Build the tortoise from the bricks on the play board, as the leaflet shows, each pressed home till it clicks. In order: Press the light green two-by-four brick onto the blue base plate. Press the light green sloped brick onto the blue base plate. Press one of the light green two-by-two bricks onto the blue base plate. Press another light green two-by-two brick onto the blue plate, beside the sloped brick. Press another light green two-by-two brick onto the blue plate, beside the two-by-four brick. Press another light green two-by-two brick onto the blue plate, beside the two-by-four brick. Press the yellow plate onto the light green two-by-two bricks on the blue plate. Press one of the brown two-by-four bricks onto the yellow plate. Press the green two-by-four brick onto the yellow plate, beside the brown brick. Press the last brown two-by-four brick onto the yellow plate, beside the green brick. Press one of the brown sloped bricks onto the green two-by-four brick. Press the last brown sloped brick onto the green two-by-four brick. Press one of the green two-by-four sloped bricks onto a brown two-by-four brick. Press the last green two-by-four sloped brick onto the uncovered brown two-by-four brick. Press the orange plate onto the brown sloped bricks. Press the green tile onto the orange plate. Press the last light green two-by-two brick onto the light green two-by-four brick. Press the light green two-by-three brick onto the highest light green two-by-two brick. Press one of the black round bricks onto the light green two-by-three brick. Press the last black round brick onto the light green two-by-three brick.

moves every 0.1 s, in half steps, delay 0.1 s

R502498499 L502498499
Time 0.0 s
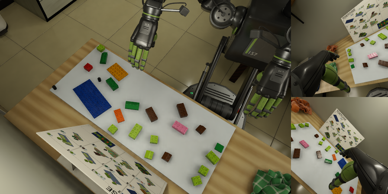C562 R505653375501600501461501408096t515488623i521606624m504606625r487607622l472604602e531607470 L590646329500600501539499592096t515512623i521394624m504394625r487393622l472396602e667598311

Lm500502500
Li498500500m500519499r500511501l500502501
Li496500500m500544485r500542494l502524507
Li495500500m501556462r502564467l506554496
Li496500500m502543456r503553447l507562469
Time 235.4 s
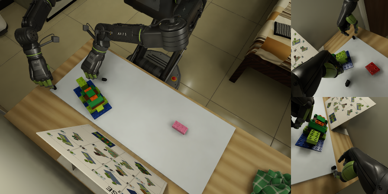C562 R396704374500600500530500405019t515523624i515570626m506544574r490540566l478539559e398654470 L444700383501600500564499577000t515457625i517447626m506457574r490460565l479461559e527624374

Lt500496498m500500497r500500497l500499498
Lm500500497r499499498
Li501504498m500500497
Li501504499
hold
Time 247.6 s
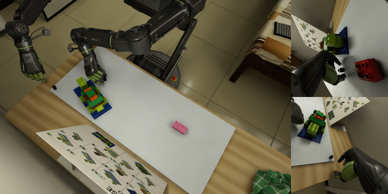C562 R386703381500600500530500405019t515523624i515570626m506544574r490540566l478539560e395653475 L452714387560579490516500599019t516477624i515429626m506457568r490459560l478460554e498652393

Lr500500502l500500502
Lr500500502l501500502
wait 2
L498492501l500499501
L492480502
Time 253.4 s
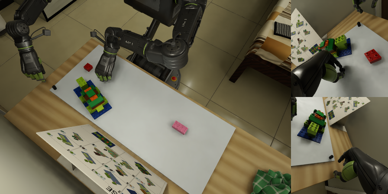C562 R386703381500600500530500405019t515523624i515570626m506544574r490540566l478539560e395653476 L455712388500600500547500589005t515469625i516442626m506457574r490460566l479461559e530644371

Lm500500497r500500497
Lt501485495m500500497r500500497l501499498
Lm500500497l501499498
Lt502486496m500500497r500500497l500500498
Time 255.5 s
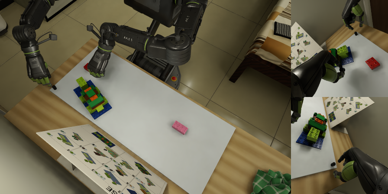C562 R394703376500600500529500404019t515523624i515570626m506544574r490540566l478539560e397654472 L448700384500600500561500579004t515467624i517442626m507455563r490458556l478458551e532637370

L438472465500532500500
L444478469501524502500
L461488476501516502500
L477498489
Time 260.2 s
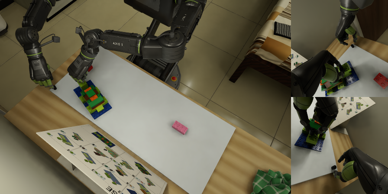C562 R396705374500600500528500404019t515523624i515570626m506544574r490540566l478539560e398654471 L432696375500600500577500563004t515467624i516442626m507455563r490457556l478459551e527636372

L501498502t502487496i503514495
L500498500i503515494
hold
Lt501491497i501511496
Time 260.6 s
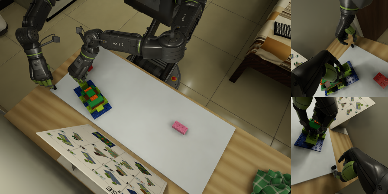C562 R396705374500600500528500404019t515523624i515570626m506544574r490540566l478539560e398654471 L432696375500600500577500563004t515467624i517442626m507455563r490457556l478459551e526636372

Lt501495499i500507498
Lm500501501r500501501l500500501
Li501506498m500501502
Lt501493498l501500502
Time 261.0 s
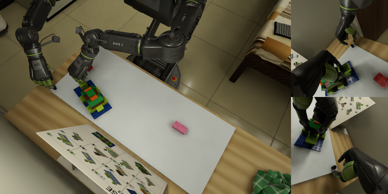C562 R396705374500600500528500404019t515523624i515570626m506544574r490540566l478539560e398654471 L432696375500600500577500563005t515468624i516442626m507455563r490457556l478459551e526636372

hold
L503502501
L503504501
L503506501i501508498
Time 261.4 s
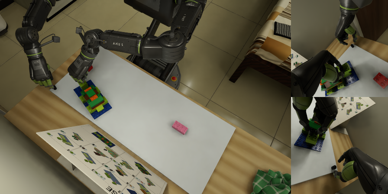C562 R396704374500600500528500404019t515523624i515570626m506544574r490540566l478539560e398654471 L432696376500600500577500563004t515468624i516442626m507456564r490458557l478459552e526636372

L503508501t501492498i501509497
L503510501t501490498i501511497m500500499l500500499
L503510501t502489497i502512496m500499499r500499499
L503510503t502487496i502513495
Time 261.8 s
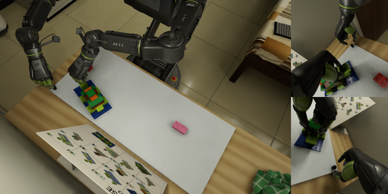C562 R396704374500600500528500404019t515523624i515570626m506544574r490540566l478539560e398654471 L432697375499600500577501563004t515468624i516443626m507456564r490458557l478459552e526637372

Lt503485496i503514495r500499499
Lm500500499
Lt502486496i502514495r500500499
Lt502486496
L503514503
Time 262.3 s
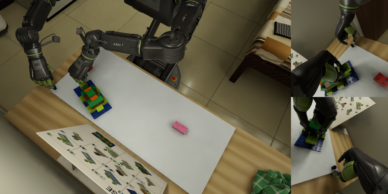C562 R397704374500600500528500404019t515523624i515570626m506544574r490540566l478539560e398654471 L432697375499600500577501563004t515467624i516443625m507455563r490457556l478459551e526637372

L503516503
hold
hold
L503508501
L501500502
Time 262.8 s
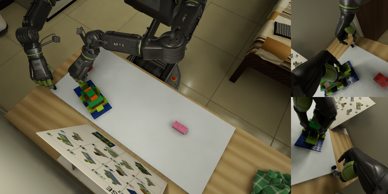C562 R397704374500600500528500404019t515523624i515570626m506544574r490540566l478539560e398654471 L432697375499600500577501563004t515467624i516443625m507455562r490457556l478459551e527637372

L501498502
hold
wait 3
Lt502493498i501507498
L503498501t500501500i500501500
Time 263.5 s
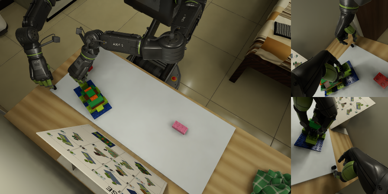C562 R396704374500600500528500404019t515523624i515570626m506544574r490540566l478539560e398654471 L432697375500600500577500563005t515468624i516442626m507455562r490457556l478459551e526637372

Lt500502500i500498500
Lt500504500i500496500
L503498501t500507500i499491499m500500502r500501502l500500502
L503496501m500503504r500500504l500501504
L503492501t500502500m500500506r500501504l500501503
L503484501i500498500m500502506r500502506l501503504
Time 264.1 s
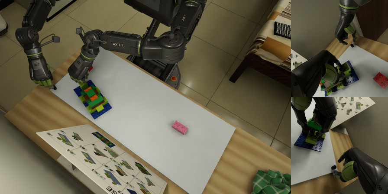C562 R396705374500600500528500404019t515523624i515570626m506544574r490540566l478539560e398654471 L432697375500600500577500563013t514473624i515436625m507455563r490458557l478459552e526637372

L502468504m499500507r500502505l501501503
L503458505500502500500r500501504l501501504
L503468505i500501500m499499504r500500502
Lr500500502
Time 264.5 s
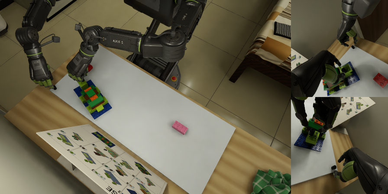C562 R396705374500600500528500404019t515523624i515570626m506544574r490540566l478539560e398654471 L432691376500600500578500563014t515474624i515432625m506457572r490460564l478461557e527634372

Ll500500501
hold
Lt501495500i500504500
hold
Lt500495500i500504500
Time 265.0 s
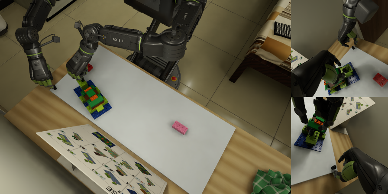C562 R396705374500600500528500404019t515523624i515570626m506544574r490540566l478539560e398654471 L432690376500600500578500563014t515473624i515433625m506457574r490460566l478461559e527634372

Lt500496500i500504500
Lt500496500i500504500
Lt500496500i500504500
Lt500496500i500505500
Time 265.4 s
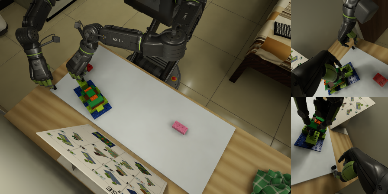C562 R396705374500600500528500404019t515523624i515570626m506544574r490540566l478539560e398654471 L432690376500600500578500563005t515467624i516438625m506456574r490460566l478461559e527634372

Lt500496500i501505500
Lt500496499i501504499
Lt499500500i500501500
Lt500495498i500505498r500500499
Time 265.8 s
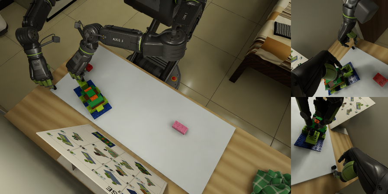C562 R396705374500600500528500404019t515523624i515570626m506544574r490540566l478539560e398654471 L432690376500600500578500563000t515462624i517444625m506456574r490460566l478461559e527634372

Lt501491497i501509497m500500497r500500497l501499498
Lt500501500i500499500m500500501r500500501l501500500
Lt500499500i500501500m501500500r500500501
Lt500500501i500499500m500500499r500500499l500500499
Lt501496499i501504499m500500497r500500497
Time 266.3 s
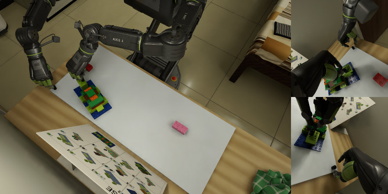C562 R396705374500600500528500404019t515523624i515570626m506544574r490540566l478539560e398654471 L432690376500600500578500563000t515460623i516446624m506456574r490460566l479461559e527634372

L503502501t501491497i501509497m500500497l500500497
L502506499t500503500i500498501m500500502r500500502l500500502
L502508499i499497501m500500502r500500502l500500502e498500501
L503508501t500503501
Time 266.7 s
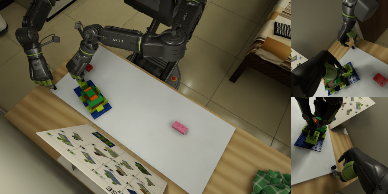C562 R396705374500600500528500404019t515523624i515570626m506544574r490540566l478539560e398654471 L432691376500600500578500563000t515460623i517447625m506456572r490460564l479461558e527634372

L503506501m500500501r500500501
L503508501m500500501
L503508501
L503508501
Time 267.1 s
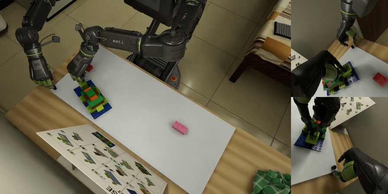C562 R396705374500600500528500404019t515523624i515570626m506544574r490540566l478539560e398654471 L432693376500600500578500563000t515462624i516445625m506456574r490460566l478461559e527635372

L503510501
L503514501
hold
Li500501500
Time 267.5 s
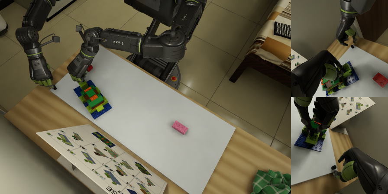C562 R396704374500600500528500404019t515523624i515570626m506544574r490540566l478539560e398654471 L432694376499600500578500563000t514464625i516443625m506456574r490460566l478461559e527635372

hold
Lt501498500
hold
L503510503t501497500
L503514503
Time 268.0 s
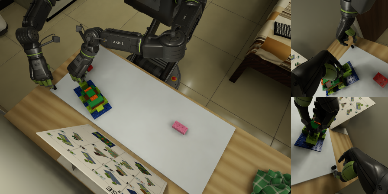C562 R397704374500600500528500404019t515523624i515570626m506544574r490540566l478539560e398654471 L432694376499600500578500563000t514464625i516443626m506456574r490460566l478461559e527636372

L503516501i500502500
L503516501t502497499
Lt502496499
hold
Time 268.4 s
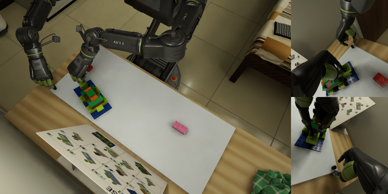C562 R397704374500600500528500404019t515523624i515570626m506544574r490540566l478539560e398654471 L432695376499600500578501563000t514464625i516444626m506456574r490460566l478461559e527636372

Lt503496499
L503518503t503495498
L503516503t503500499i500497499
L503504501t503501499i500496499
L503494501t503501499i500495499
L501490502t503501500
Lt501501500
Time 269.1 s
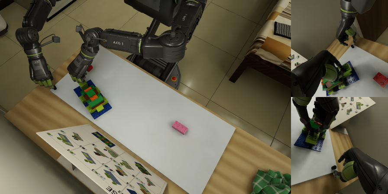C562 R396705374500600500528500404019t515523624i515570626m506544574r490540566l478539560e398654470 L432695376500600500578500563002t516465624i516441625m506456574r490460566l478461559e527636372

L503486503t499502500
L503478503t498502501i499500501
L503476503
L503478503
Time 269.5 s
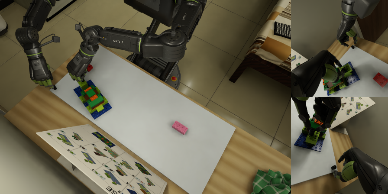C562 R396704374500600500528500404019t515523624i515570626m506544574r490540566l478539560e398654471 L432692376500600500578500563005t516467624i516439625m506456574r490460566l478461559e527634372

L503484501
hold
hold
hold
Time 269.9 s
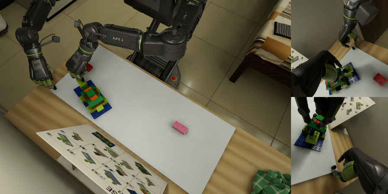C562 R396704374500600500528500404019t515523624i515570626m506544574r490540566l478539560e398654471 L432689376500600500578500563005t515468625i515439626m506456574r490460566l478461559e527633372

R503516501
R503532501
R503532501
R503518501
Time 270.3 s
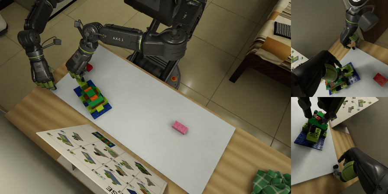C562 R396709374500600500528500404019t515523624i515570626m506544574r490540566l478539560e398656471 L432689376500600500578500563005t515468625i515439626m506456574r490460566l478461559e527633372

R503508501
hold
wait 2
Rt500505500i500494500
hold
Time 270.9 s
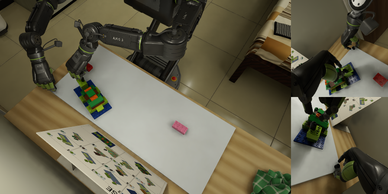C562 R396711374500600500528500404019t515523624i515570626m506544574r490540566l478539560e399657470 L432689376500600500578500563005t515468625i515439626m506456574r490460566l478461559e527633372

Rt500505500i500493500
Rt499504500i500493500
Rt499504500i500493500
Rt500504500i501493500
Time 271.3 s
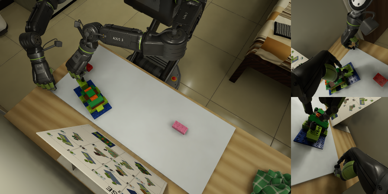C562 R396711374500600500528500404010t515529624i515563626m506544575r490540566l478539560e399657470 L432689376500600500578500563005t515468625i515439626m506456574r490460566l478461559e527633372

Rt500504500i501493500
Rt501502500i501496499
Rt501506498i501491497m500500498r500500499l501501499
Rt501511496i502488494m500500497r500500497l501500497
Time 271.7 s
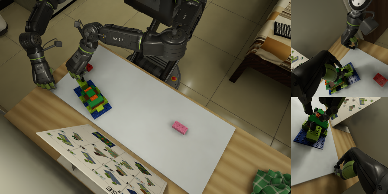C562 R397711374500600500528500404005t515531625i516558627m506544575r490540566l478539560e399657470 L432689376500600500578500563005t515468625i515439626m506456574r490460566l478461559e527633372

Rt501514496i502487495
Rt501515495i502487495m500500497r500500497l501500497
Rt501515496m500500497r500500497l501501497
R501500502m500500497
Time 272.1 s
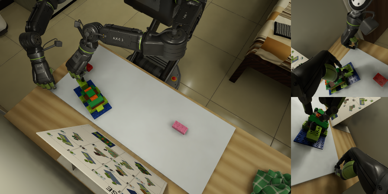C562 R397711374500600500528500404002t515532624i516555625m506544572r490540563l479539557e399657470 L432689376500600500578500563005t515468625i515439626m506456574r490460566l478461559e527633372

R503502501t501509498i501493498m500500497r500500497l500500498
Rt501507498i501494498m500500497r500501498l500501498
R503504501l500501499
Rm500500499l500501500
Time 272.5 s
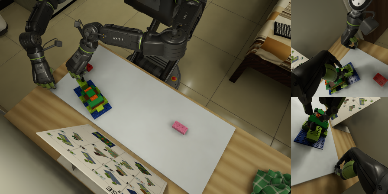C562 R397711374500600500528500404002t515533624i516556625m506544568r490540560l479540554e399657470 L433689376500600500578500563005t515468625i515439626m506456574r490460566l478461559e527633372

R501504502
hold
Rm500500501r500500501l500500501
hold
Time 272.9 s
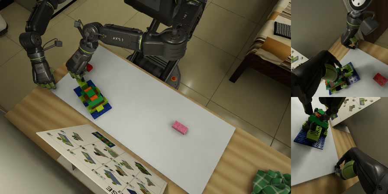C562 R397711374500600500528500404002t515532624i516555625m507544567r490541559l479541554e399657470 L433689376500600500578500563005t515468625i515439626m506456574r490460566l478461559e527633372

hold
R501502502t500504499i500497499
R501500502t500499500i500499500m500500499r500500499l500500499
Rt500498500i500502500
Rt500496500i500504500
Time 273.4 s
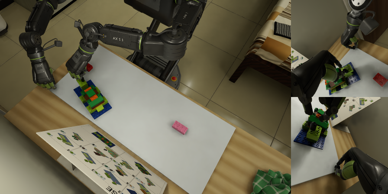C562 R397711374500600500528500404004t515532624i516556626m507544567r490541560l478541554e399657470 L432689376500600500578500563005t515468625i515439626m506456574r490460566l478461559e527633372

Rt500491500i499513500m500500502r500500502l500500501
Rt500491500i499514499m500499503r500500504l501498503
Rt500496500i499509500m500499505
Rm500500505r500500504l501499503
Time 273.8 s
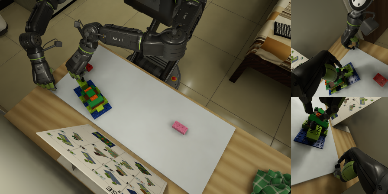C562 R396711374500600500528500404018t515523624i515568625m507543569r491541562l479540555e399657470 L432689376500600500578500563005t515468625i515439626m506456574r490460566l478461559e527633372

Rt500502500m500500502
R504500498i500499500m500500502l500500502
Rr499500502l500500502
R503502501
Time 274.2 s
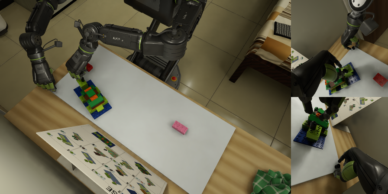C562 R397712374500600500528500404017t515524624i515570625m507543573r491541565l479539558e399657470 L432689376500600500578500563005t515468625i515439626m506456574r490460566l478461559e527633372

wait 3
Rm500501501
hold
hold
R502496499t500504500i500495500
R501496497
